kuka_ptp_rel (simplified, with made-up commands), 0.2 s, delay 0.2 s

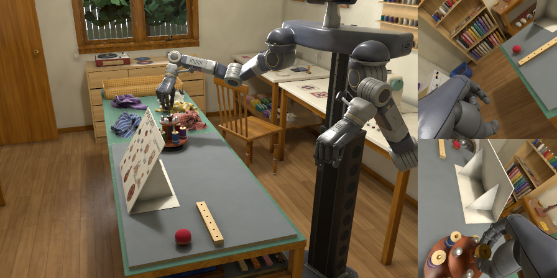R joints 82 68 -48 47 81 -92 -74, 401 -622 223, 0 0 -100, 87 50 0, 22, tips 16 24 124, 24 61 125, 7 62 125, -10 43 56, -22 42 51. L joints 70 52 -42 108 60 -102 -8, 442 357 316, 0 0 -100, -97 26 0, 19, tips 15 -23 124, 15 -70 125, 7 -43 74, -10 -40 66, -21 -39 60. Torso joints 726. Base. Camera 1309 999 841, -53 -75 -39, -81 58 -2

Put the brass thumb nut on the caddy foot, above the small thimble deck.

R: PTP_REL {A1 0.02, A2 -0.21, A3 -0.02, A4 -0.02, A5 -0.10, A6 0.14, A7 -0.15}
R: GRIP(7.1)
L: GRIP(19.0)
